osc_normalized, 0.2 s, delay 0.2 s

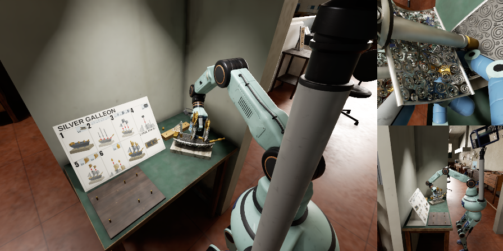R 411 -94 95, -63 45 -63, 52 -36 -78, 36, tips 0 28 102, 21 13 147, -21 13 147. Base. Camera -75 465 705, 58 -56 -60, -67 -74 5

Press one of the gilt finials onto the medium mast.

[0.000, 0.000, 0.000, 0.000, 0.000, 0.000, 0.54, 0.000, 0.000, -0.007, -0.013, -0.013, 0.007, 0.013, -0.007, 0.007, 0.000, 0.000, 0.000]
